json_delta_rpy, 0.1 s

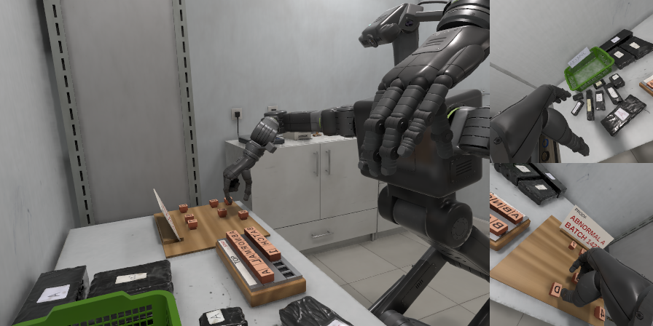R 465 -270 83, 0 0 -100, 100 -6 0, 23, tips 15 20 125, 15 73 125, 7 43 74, -10 40 66, -21 39 60. L 497 398 336, 0 0 -100, -100 0 0, 96, tips 15 12 123, 21 -106 124, 4 -106 125, -13 -107 122, -28 -104 102. Base. Camera 808 664 415, -36 -91 -21, -92 38 -5

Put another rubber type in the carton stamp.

{"right": {"position": {"x": -3.0, "y": -24.3, "z": -0.1}}}
